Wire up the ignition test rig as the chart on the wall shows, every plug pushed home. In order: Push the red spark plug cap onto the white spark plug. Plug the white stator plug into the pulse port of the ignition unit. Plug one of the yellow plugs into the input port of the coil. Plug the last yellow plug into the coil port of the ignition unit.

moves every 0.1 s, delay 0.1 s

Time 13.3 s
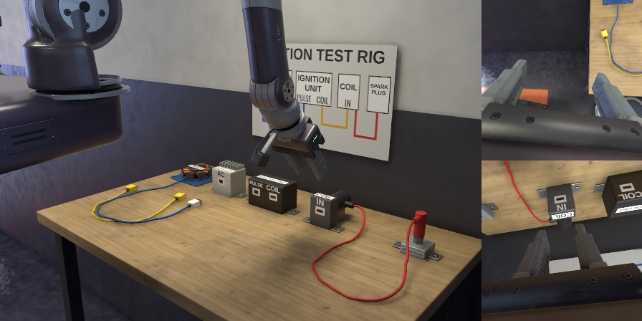C516 R530572483538580546423500564039e492458447 L362533530534573560565528429094e349424482

R452500526
R452500526500498501500
R451501526
R452501526
R453502526500498501500
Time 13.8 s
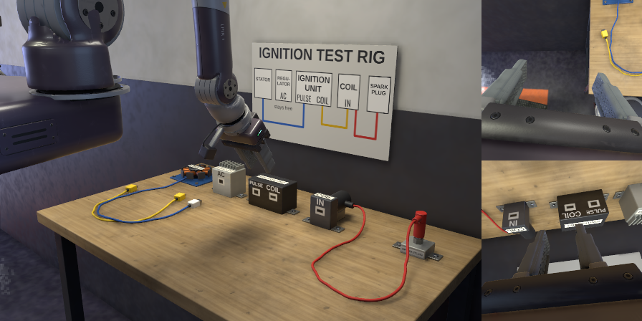C516 R507573495537580546422500563039e478458458 L362533530534573560565528429094e349424482

R453503526
R453504526
R453506525
R453510525500498501500
R457517523
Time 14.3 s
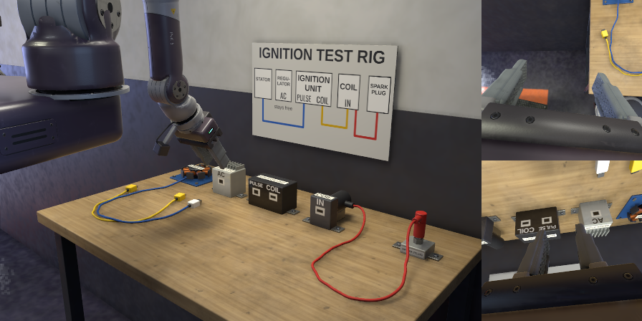C516 R480575511537581546421501561039e454461470 L362533530534573560565528429094e349424482

R462524521501498500500
R475531513501498500500
R488534506500498501500
R497530501
R501522499
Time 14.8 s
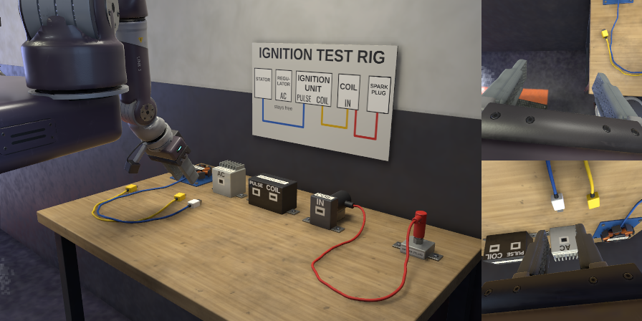C516 R465589519535581547419501559039e445474476 L361533530534573560565528429094e349424482

R502511499501499500500
hold
R500499498
hold
hold
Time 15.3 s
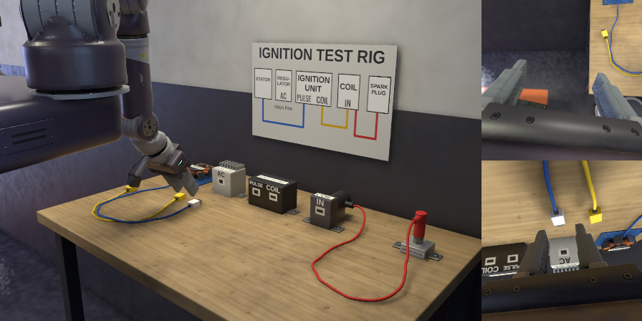C516 R465595519535581548419500558039e445480477 L362533530534573560565528429094e349424482

hold
R502499499
R502499498
R502499498
hold
hold
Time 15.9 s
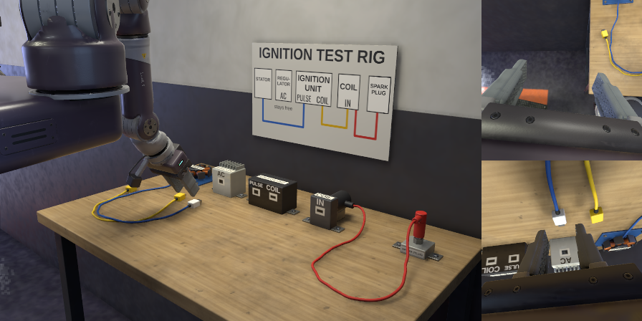C516 R466595518535581548419500558039e445480477 L362533530534573560565528429094e349424482

hold
R504510503500500500497
R508520507
R507522506500500500494
R504516503
R501509499
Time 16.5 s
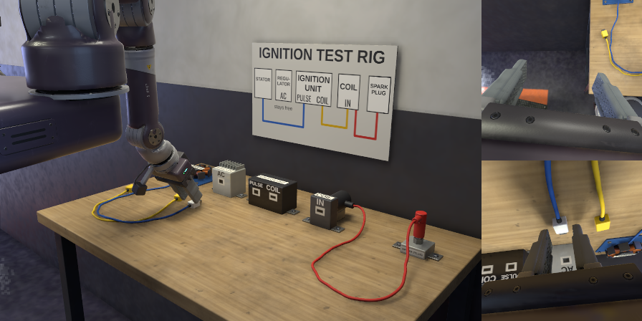C516 R468601521535581547419501559031e447487478 L362533530534573560565528429094e349424482

hold
R500499498
R501499499500500500469
hold
hold
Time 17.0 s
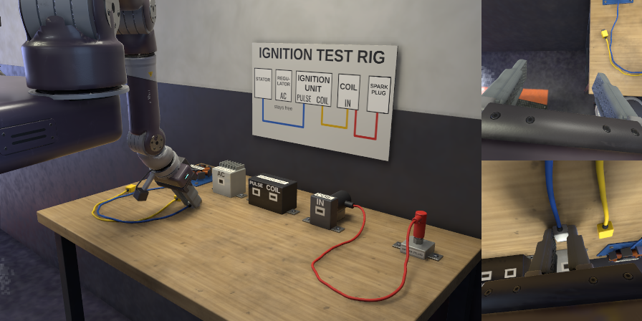C516 R468604521535581547419501558019e447489479 L362533530534573560565528429094e349424482

hold
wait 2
R503487498
R509477495500501500500
R524478489500503500500
R539486483500504500500
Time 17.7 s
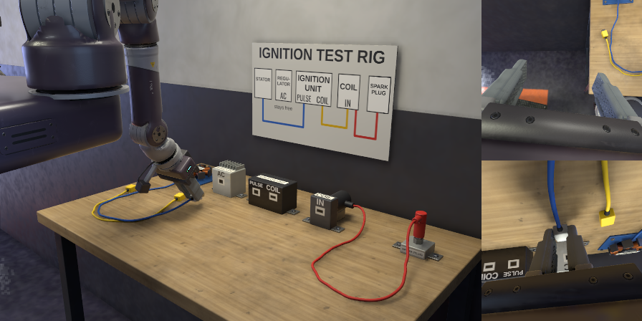C516 R473597519536581547420501560018e451482477 L361533530534573560565528429094e349424482

R547493481500504500500
R548497480500504499500
R544499484500504499500
R538499489500503500500
R529499497500503500500
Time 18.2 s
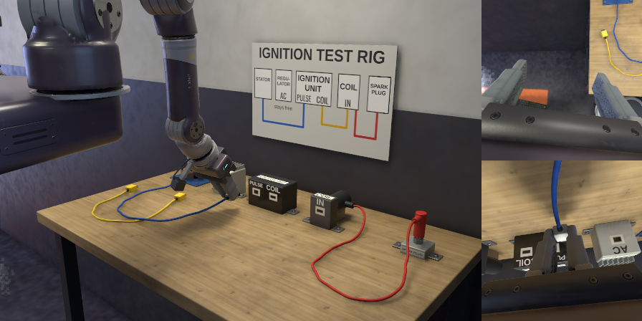C516 R494596511538581545424501564018e466481473 L362533530534573560565528429094e349424482

R519499504500504499500
R509499504
hold
hold
R499499499
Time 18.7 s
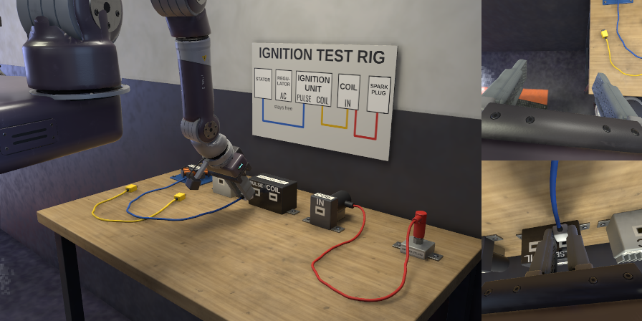C516 R501596512540581543426501567018e471481472 L362533530534573560565528429094e349424482

hold
hold
hold
R499499499
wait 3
R502499501
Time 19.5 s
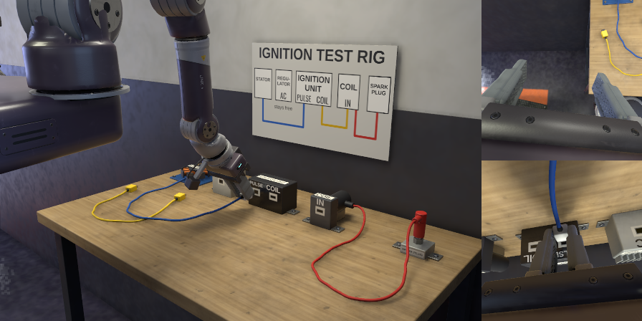C516 R501596513540581543426501567018e471481472 L362533530534573560565528429094e349424482

R504500503500500501500
R505499504
R504499504
R505499505
R506499506
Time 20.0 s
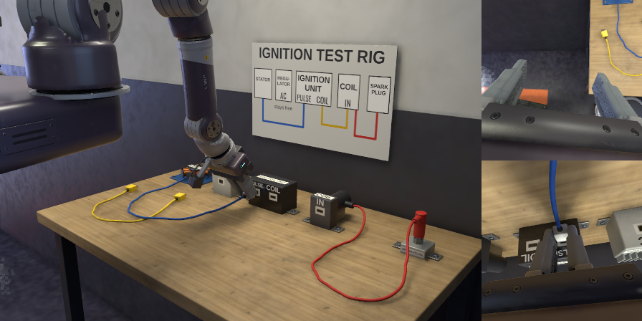C516 R503596515540581543426501567018e472482472 L362533530534573560565528429094e349424482

R508499508501500499500
R512499512502500498500
R513499514503500498500
R515498515504500498500
R513498513
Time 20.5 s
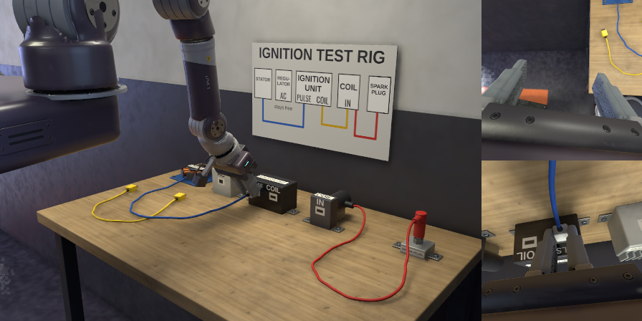C516 R505596517540581543426501567019e473483473 L361533529534572560565528429094e349424482

R512498513503500497500
hold
hold
R505499505502500498500
R500499499501500500500
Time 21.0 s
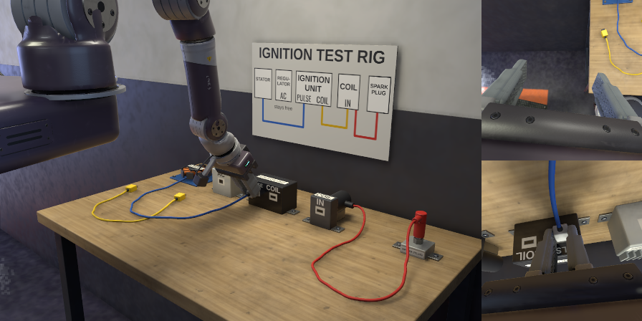C516 R505596517540581543426501567018e474483473 L361533529534572560565528429094e349424482

R498499497500500500500
hold
hold
hold
R499499498500500500514
